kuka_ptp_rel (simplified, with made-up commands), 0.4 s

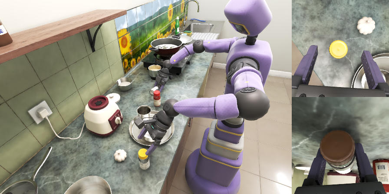R joints 91 14 -125 54 -49 34 126, 495 -30 21, 24 42 -88, -95 30 -11, 42. L joints 30 107 -45 107 -123 51 78, 322 490 153, 41 48 -77, 76 -65 0, 68. Torso joints 357. Camera 129 785 654, 39 -68 -62, -89 -45 -7

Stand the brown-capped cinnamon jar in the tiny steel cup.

R: PTP_REL {A1 1.27, A2 0.62, A3 -0.37, A4 1.69, A5 -0.17, A6 0.38, A7 0.51}
R: GRIP(36.4)
L: PTP_REL {A1 0.02, A2 0.07, A3 -0.06, A4 0.08, A5 -0.01, A6 -0.04, A7 0.07}
